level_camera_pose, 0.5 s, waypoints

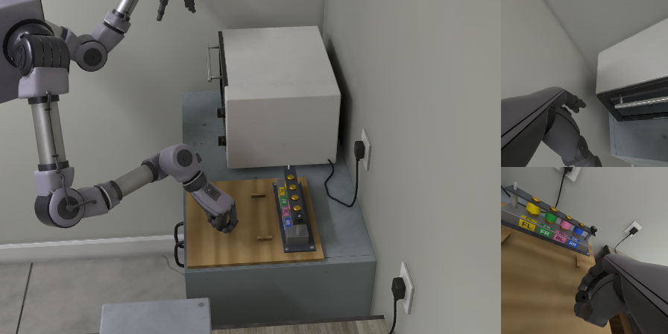R -84 1307 1514, 0 100 0, 93 0 -37, 18, tips 15 30 124, 22 63 125, 5 63 125, -11 40 59, -27 37 54. L -241 1026 2212, 0 100 0, -82 0 -57, 96, tips 15 12 123, 26 -105 124, 5 -106 125, -16 -106 122, -40 -102 103. Base. Camera 1354, 0 59 80, 100 0 0
R479827628500600500593500463018t500500500i500500500m500500500r500500500l500500500 L440757803500600500418500443096t500500500i500500500m500500500r500500500l500500500 B500500500

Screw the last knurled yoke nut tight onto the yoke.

R499819651500600500600500492003t501510497i500494498m500495498r500501497l500501497
